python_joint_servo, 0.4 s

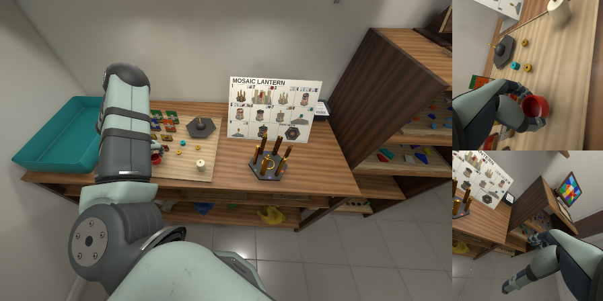R joints 169 53 58 123 79 -21 -24, 404 -250 422, 1 0 -100, 100 0 1, 81, tips 13 -10 103, 18 89 104, 3 90 105, -11 90 102. L joints 117 36 -56 100 -51 7 -50, 307 555 50, -22 12 -97, -97 3 23, 43, tips 13 -10 104, 20 -66 105, 5 -66 105, -9 -34 52. Torso joints 740. Base. Head 33 53. Camera 115 43 685, 51 33 -80, 55 -84 0
right.servo_j([2.948, 0.925, 1.006, 2.154, 1.376, -0.365, -0.427])
right.gripper.move(0.081)
right.move_thumb(0.013, -0.010, 0.103)
right.move_index(0.018, 0.089, 0.104)
right.move_middle(0.003, 0.090, 0.105)
right.move_ring(-0.011, 0.090, 0.102)
left.servo_j([2.036, 0.631, -0.976, 1.753, -0.896, 0.127, -0.871])
left.gripper.move(0.043)
left.move_thumb(0.013, -0.010, 0.104)
left.move_index(0.020, -0.066, 0.105)
left.move_middle(0.005, -0.066, 0.105)
left.move_ring(-0.009, -0.034, 0.052)
torso.move(0.740)
base.move(0.000, 0.000, 0.000)
head.move(0.578, 0.920)

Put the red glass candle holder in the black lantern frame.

right.servo_j([2.950, 0.924, 1.007, 2.152, 1.377, -0.367, -0.428])
left.servo_j([2.148, 0.322, -0.973, 1.984, -0.876, 0.140, -0.805])
left.gripper.move(0.028)
left.move_thumb(0.014, -0.028, 0.102)
left.move_index(0.019, -0.056, 0.104)
left.move_middle(0.005, -0.057, 0.103)
left.move_ring(-0.009, -0.034, 0.049)
